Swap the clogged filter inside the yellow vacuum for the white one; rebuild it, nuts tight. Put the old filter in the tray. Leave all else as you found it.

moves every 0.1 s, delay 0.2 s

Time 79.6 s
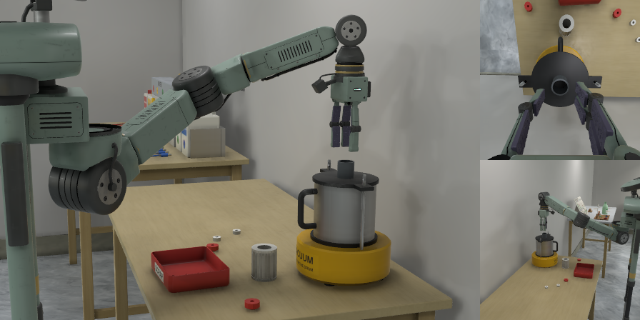C510 R560557635500600500470500595053e476529637

R500511500
R500519500
R499525500
R499524500
R500520500
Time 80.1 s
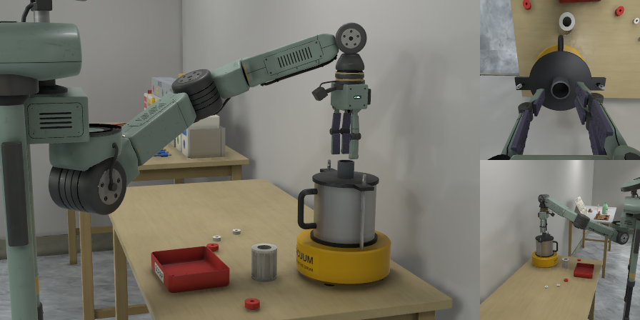C510 R560563635500600500470500595053e475532640

R500514500
R500511500
hold
R500502500
hold
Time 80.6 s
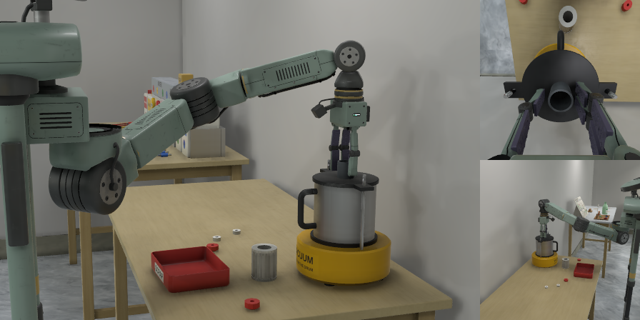C510 R560571635500600500470500595054e474536642

R500500500500500500460
R500500500500500500460
R500500500500500500460
R500500500500500500460
R500500500500500500462
hold
